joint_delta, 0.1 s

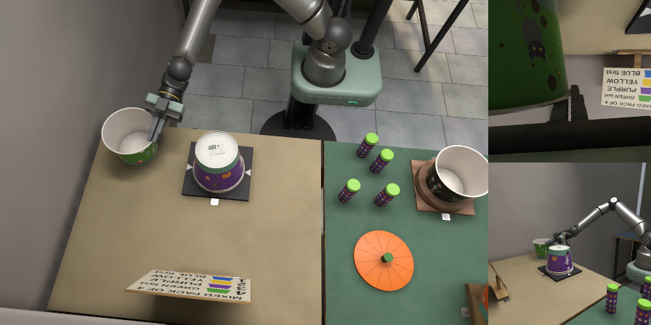R joints -73 -53 -125 105 -85 -21 18, 437 -529 127, 92 -25 -31, 23 97 -12, 4. Torso joints 452. Base. Camera 925 -237 1011, -44 -2 -90, -8 100 2

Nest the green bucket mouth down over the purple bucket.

R504512506498476502539498
